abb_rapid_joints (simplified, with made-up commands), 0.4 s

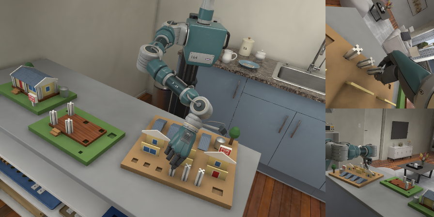R joints 84 19 -97 62 48 -76 68, 720 -124 937, -7 -23 -97, 94 -33 1, 7, tips 15 31 125, 16 61 126, 6 44 74, -10 41 66, -21 39 60. Torso joints 730. Base. Camera 1323 -265 1538, -85 9 -53, 1 99 15
MoveAbsJ [83.7,19.2,-97.1,62.3,48.1,-75.6,67.7], v10, fine, tool0;
g_MoveTo 6.6;
Set_thumb [15.0,30.8,125.1];
Set_index [15.7,61.1,126.3];
Set_middle [6.3,43.6,74.2];
Set_ring [-9.7,40.5,65.9];
Set_little [-21.4,39.2,59.7];
Set_torso [729.8];
Set_base [0.0,0.0,0.0];

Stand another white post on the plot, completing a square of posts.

MoveAbsJ [84.9,20.8,-96.4,64.6,48.6,-77.3,67.4], v40, fine, tool0;
g_MoveTo 0.0;
Set_thumb [15.0,33.9,124.1];
Set_index [15.7,57.3,125.2];
Set_middle [6.3,43.7,71.6];
Set_ring [-9.7,40.5,63.3];
Set_little [-21.0,39.3,57.2];
Set_base [0.0,0.1,0.0];
